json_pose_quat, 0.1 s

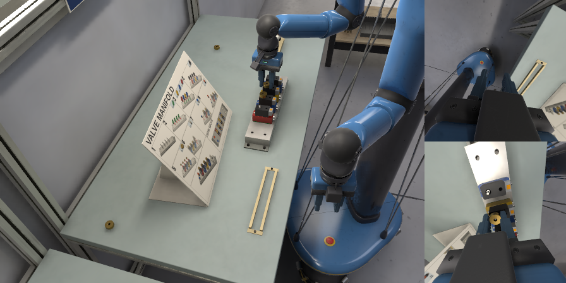R 313 -147 111, 0 0 -100, -88 48 0, 25. L 284 393 140, 0 0 -100, 97 -26 0, 36. Base. Camera 564 875 953, -2 -68 -73, -99 12 -9
{"right": {"position": [0.313, -0.147, 0.111], "rotation": [0.000, -0.511, 0.859, 0.001], "gripper": 0.025}, "left": {"position": [0.284, 0.393, 0.140], "rotation": [0.000, -0.792, -0.610, 0.001], "gripper": 0.036}, "base": [0.000, 0.000, 0.000]}

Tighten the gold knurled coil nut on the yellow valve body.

{"right": {"rotation": [0.000, -0.305, 0.952, 0.001], "gripper": 0.000}}
